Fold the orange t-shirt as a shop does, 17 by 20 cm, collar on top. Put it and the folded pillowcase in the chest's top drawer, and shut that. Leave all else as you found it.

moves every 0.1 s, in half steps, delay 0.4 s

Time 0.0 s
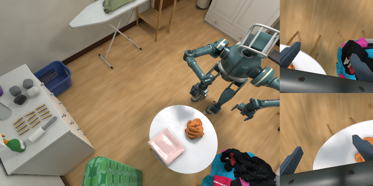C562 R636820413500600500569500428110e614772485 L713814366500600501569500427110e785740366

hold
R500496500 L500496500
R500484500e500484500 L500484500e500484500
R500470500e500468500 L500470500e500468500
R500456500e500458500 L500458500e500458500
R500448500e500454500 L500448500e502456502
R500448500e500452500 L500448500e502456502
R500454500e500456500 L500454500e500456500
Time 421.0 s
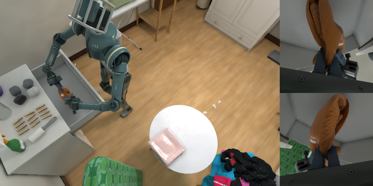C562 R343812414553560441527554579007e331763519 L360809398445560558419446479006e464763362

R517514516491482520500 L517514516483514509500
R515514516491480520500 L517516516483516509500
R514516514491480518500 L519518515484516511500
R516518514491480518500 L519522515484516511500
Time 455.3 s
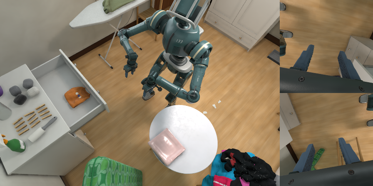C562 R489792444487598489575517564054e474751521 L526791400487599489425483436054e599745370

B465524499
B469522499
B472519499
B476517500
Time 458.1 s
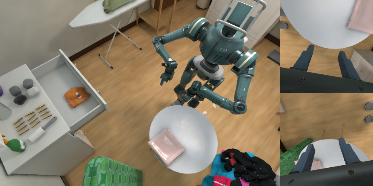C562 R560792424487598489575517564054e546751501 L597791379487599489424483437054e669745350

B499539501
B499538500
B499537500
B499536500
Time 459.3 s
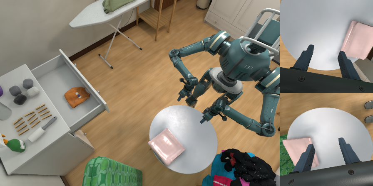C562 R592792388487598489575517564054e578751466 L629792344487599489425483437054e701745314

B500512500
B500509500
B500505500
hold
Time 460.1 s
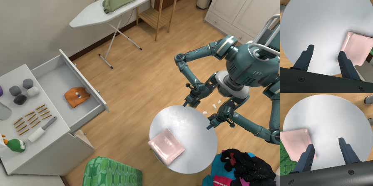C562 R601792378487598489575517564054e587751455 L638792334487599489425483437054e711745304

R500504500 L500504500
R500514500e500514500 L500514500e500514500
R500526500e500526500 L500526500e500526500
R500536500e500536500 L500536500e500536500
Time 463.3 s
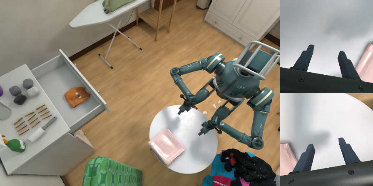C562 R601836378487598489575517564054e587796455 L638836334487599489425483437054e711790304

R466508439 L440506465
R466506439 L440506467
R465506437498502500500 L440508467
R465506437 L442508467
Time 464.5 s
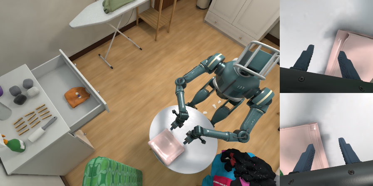C562 R581840343487599489576517563054e595791424 L604841315487599489424483437054e686787316

hold
R500502500500500500500
hold
hold
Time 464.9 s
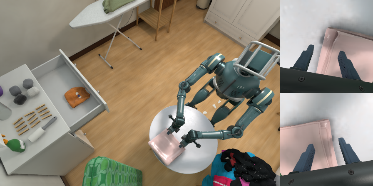C562 R575847336488599490576516563054e601789415 L597847310488599490424485437054e678787323

hold
hold
R500504500 L498504498
R498508498 L497508496
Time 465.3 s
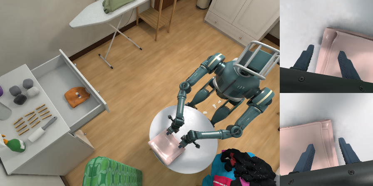C562 R575848336488599490576516563054e602789414 L597848310488599490424484437054e678787324

R498514498 L495514497
R498516498 L495516497
R500520498 L496518499
R500520500 L498520498
R500520500 L500520500
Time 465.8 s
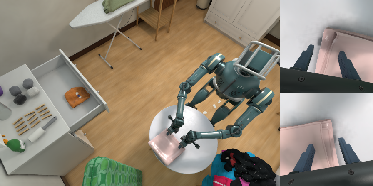C562 R575849335488599490576516563054e602789414 L596849309488599490424484437054e677787324

R500518500 L500520500
R500516500 L500516500
R500512500 L500512500
R500508500 L500508500
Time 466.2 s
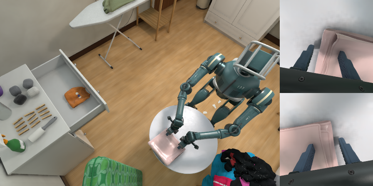C562 R574853335488599490576516563054e603790413 L596853309488599490424484437054e676789326

hold
hold
hold
hold
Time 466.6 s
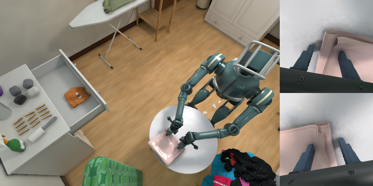C562 R574856335488599490576516563054e604791412 L596856309488599490424484437054e675790327

hold
R496504499500500500492 L500506498500500500492
R493506495498500502484 L495508495498500502483
R493504493497500505500 L493508493496500503500
R493504493495500507487 L495508495497500505487
R493506493493500507500 L495508495495500507500
R491506495493500507490 L495508493495500507490
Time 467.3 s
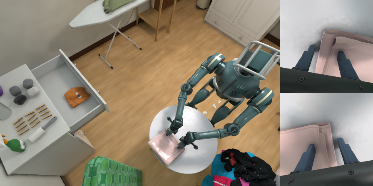C562 R574856335488599490576516563050e605792412 L595856309487599489424483437050e675790327

R491504495493500507500 L493508493493500507500
R491506493493500509500 L494508491493500507500
hold
hold
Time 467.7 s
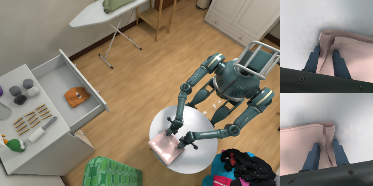C562 R573856334483597485575522563029e604792413 L594856307482597486425477438029e676790327

hold
hold
R494502499498500502490 L497506494498498502490
R491502495497500505490 L495506493495498505490
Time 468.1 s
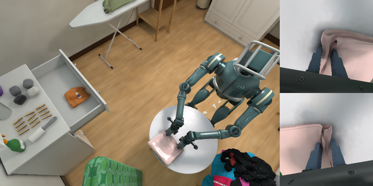C562 R571856332478596481573529561020e603794415 L592856306477596481426471439021e678791325

R491502495497500507493 L497504492495500505491
R493504497497500505494 L499508492496500503493
R496506499498500502495 L501512492498500500494
R496508499500502500495 L503514493500500498495
L503516495502498498495
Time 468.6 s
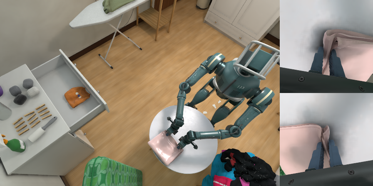C562 R571855332475595479573532561011e602794416 L591855306475594479427467440012e678791325

R496506501502500500500 L503516495502498498495
hold
L505516495
hold
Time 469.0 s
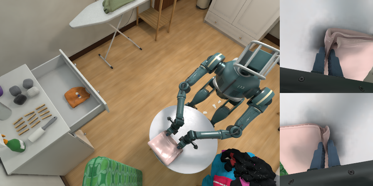C562 R570855331474594477572535560008e602794416 L591854306473594478428465440009e679791324

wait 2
R498500502 L505508495
R498492502 L506500497
R498480502 L506488499
R501468504 L508474501
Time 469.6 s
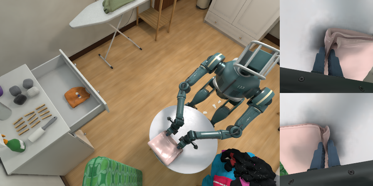C562 R570855331474594478572534560008e602794416 L591854306472594478428465440009e679791324

R505464505498500502500 L508466501498500500500
R507464507 L509464503
R508464509498500502500 L509464507498500502500
R507464507 L509464507
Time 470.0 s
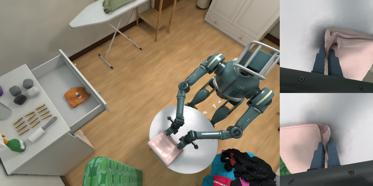C562 R570852332474594478572534560008e601793417 L591852306473594478428466440009e680791323

R507466507498500502500 L507464507498500502500
R507466507 L507466505
R505472507498500502500 L507474505498500500500
R505480505 L507482503498498500500
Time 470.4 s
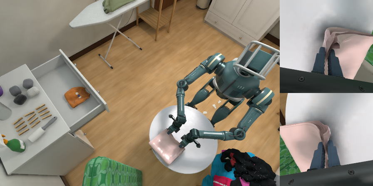C562 R572844333473593477572536560008e597791420 L593845307472593477428464440009e683788319

R503490504500500502500 L504490501
hold
hold
hold
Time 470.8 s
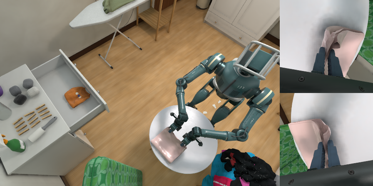C562 R573838335472593476572537559008e595790423 L595838308472593477428463441009e685786316

hold
R503490504 L503490504
R507478507 L507476507498500502500
R512460512498500502500 L512460510
R517452516498500502500 L516452514498500502500
R517446516498500502500 L517448516498500502500
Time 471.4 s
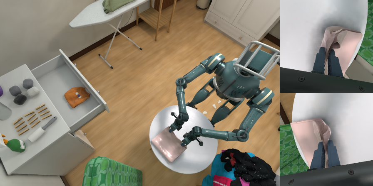C562 R574837335471593476571537559008e595789423 L595837308472593476429463440009e685785316

R517446516498500502500 L519448515496500503500
R519448517498500502500 L519448515
R519450519498500502500 L519450519498500502500
R521450519498498502500 L521450519
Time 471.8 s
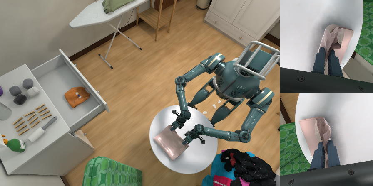C562 R576831336470592475571539559008e592787426 L597831310471592476429462441009e687783313

R522452521 L522450521498498502500e510474488
R522452521 L522450521
R522450521498500502500 L524452522
R522452523 L524454524
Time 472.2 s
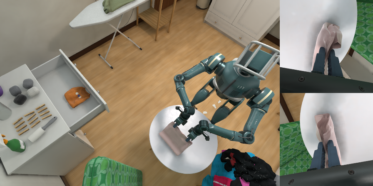C562 R580819341469591474570541558008e590784429 L601819314469591474430459441008e690779310

R524456524 L524454524
R527456526 L526456524
R527456526 L526456524
R527456526 L527456526
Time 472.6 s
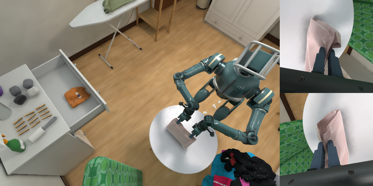C562 R584810344468591473570542559008e588780431 L605810318468591473431458441008e692774308

R527456526 L525456526
R522464521 L522464521
R515474516 L516476514
R507488507 L507486507
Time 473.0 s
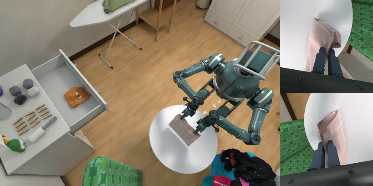C562 R589800350468591472569543558008e587777433 L611800323468591473431458441008e693770307

hold
R500500500
hold
hold
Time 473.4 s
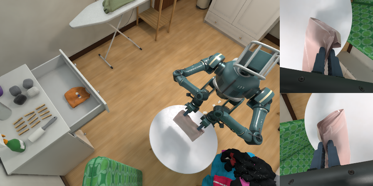C562 R595791355468591472569542558008e586774433 L616791329468591473431458441008e694767307

hold
hold
R502500500 L502500502
hold
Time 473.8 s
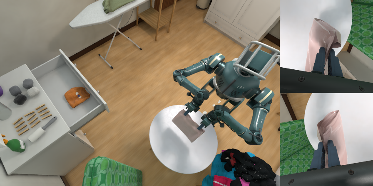C562 R595791355468591473569542558008e586774433 L616791329468591473431458441008e694767307

L500500500
hold
hold
hold
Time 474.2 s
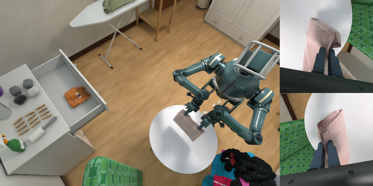C562 R595791355468591473569542558008e586774433 L616791329468591473430458441008e694767307

R500496500 L500498500
R500488500e498484502 L500490500e502486498
R500476500e498470502 L500476500e504474497
R498464500e498462502 L502464500e502464500
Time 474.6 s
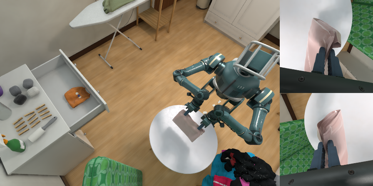C562 R595791355468591473569542558008e586774433 L616791329468591473430458441008e694767307

R500456500e500458500 L502456500e502462500
R500450500e501456496 L500448500e500456502
R500450500e501454496 L500450500e500454502
R500456500e500456500 L500456500e500456500
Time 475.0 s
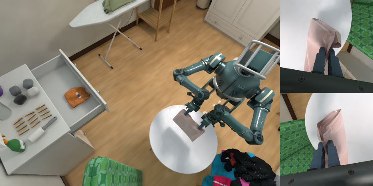C562 R595788355468591473569542558008e586771433 L616788329468591473430458441008e694764307

R500458500e500456502 L500458500498500502500e502456500
R500454500e500454500 L500456500e502454500
R500454500e500454500 L500454500e500454500
R500456500e500454500 L500454500e500456500
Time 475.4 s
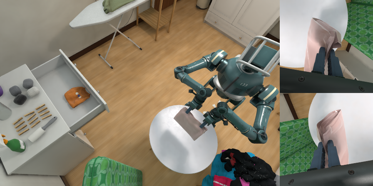C562 R595779355468591473569542558008e586761432 L617779329468591473431458441008e693755307

R500458500e500456502 L500456500e500456500
R500454500e500454500 L500456500e500454500
R500456500e500456500 L500456500e500454500
R500456500e500456500 L500456500e500456500
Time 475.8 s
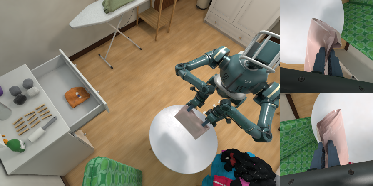C562 R595768355468591473569542558008e586752432 L617769329468591473431458442008e694745307

R500456500e500456500 L500454500e500456500
R500456500e500456500 L500456500e500456500
R500456502e500456500 L500456500e500456500
R500460500e500460502 L500462500e500460500
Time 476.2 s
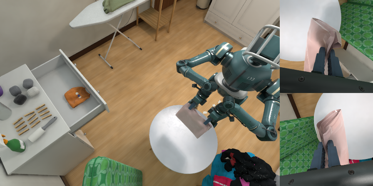C562 R595759355468591473569542558008e586742433 L617759329468591473431458442008e694736307

R500470500e499466504 L500472500e502464500
R500484500e499480504 L500484500
hold
hold
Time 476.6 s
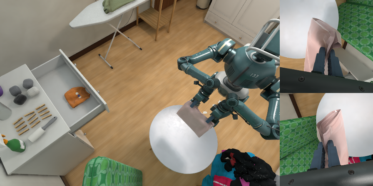C562 R595750355468591473569542559008e586733433 L617750329468591473431458442008e694726307

hold
hold
hold
hold
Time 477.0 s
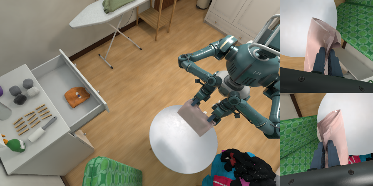C562 R595746355468591473569542558008e586728433 L617746329468591472431457442008e694721307

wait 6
B500498500
B500495500
L500500500 B501491500
B501487500
B501484501
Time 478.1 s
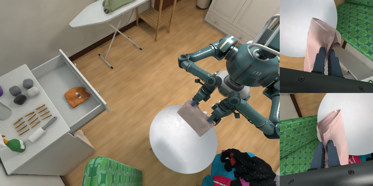C562 R595745355468591473569542558008e586728433 L616746329468591473431458442008e694721307

B501481501
B502479501
B502476501
B502473501
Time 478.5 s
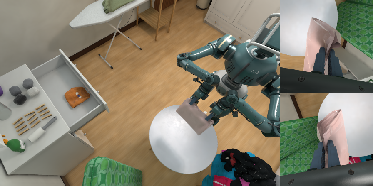C562 R592746358468591473569542559008e583728435 L614746332467591473431458442008e692721309

B502470501
B503468501
B503466501
B503464501
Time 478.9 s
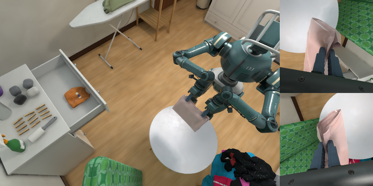C562 R587745363468591473569542559008e577728441 L608746337468591473431458441008e686721315

B503462501
B503461501
B503461501
B503461501
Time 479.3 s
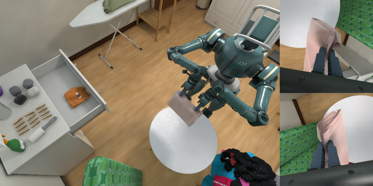C562 R578745373468591473569542559008e568728450 L599746347468591472431458441008e677721325

R500500500 B503460501
B503460501
B503460502
B503461502
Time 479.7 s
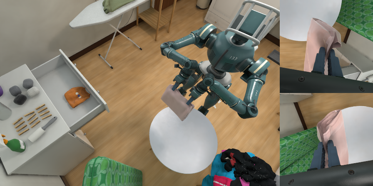C562 R565745385468591472569542559008e556728462 L586746360468591472431458441008e665721336

B503462501
B503464501
B502465501
B502466501
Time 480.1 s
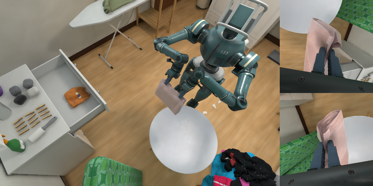C562 R553746397468591472568542559008e544728473 L574746371468591472432458441008e654721348

B502468501
B503471501
B502474501
B502477501
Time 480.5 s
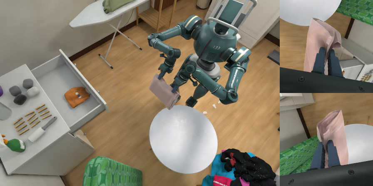C562 R542746407468591472568542560008e533728484 L564746382468591472432458440008e643721359

B501480501
B501483500
B501486500
B501489500
